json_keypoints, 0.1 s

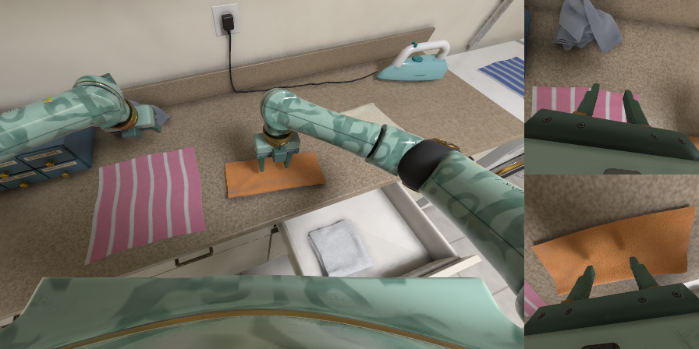R 453 -36 955, 0 1 -100, 18 -98 -1, 63. L 533 329 1018, 50 9 -86, 18 -98 0, 43. Base. Head 0 58. Camera 105 0 1461, 53 0 -85, 0 -100 0
{"right": {"points": [452.4, -36.5, 1074.6, 445.3, 4.9, 954.8, 460.1, -76.4, 954.4]}, "left": {"points": [473.5, 318.0, 1122.1, 538.6, 297.8, 1018.4, 527.5, 360.1, 1018.6]}, "base": [0.0, 0.0, 0.000], "head": [-0.001, 1.013]}

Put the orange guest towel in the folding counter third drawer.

{"right": {"points": [452.9, -37.4, 1057.1, 445.8, 4.0, 937.3, 460.6, -77.3, 936.9]}, "left": {"points": [473.5, 318.1, 1122.0, 538.6, 297.9, 1018.3, 527.6, 360.2, 1018.5]}, "base": [0.0, 0.1, -0.001]}
